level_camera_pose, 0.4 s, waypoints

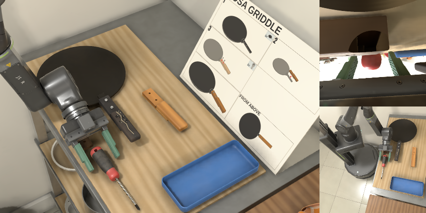R -141 969 721, 51 45 -73, 82 0 57, 64. Camera 996, 0 73 68, 100 0 0
R465742430551545427582500557064

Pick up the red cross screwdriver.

R465742430551545427582500557024
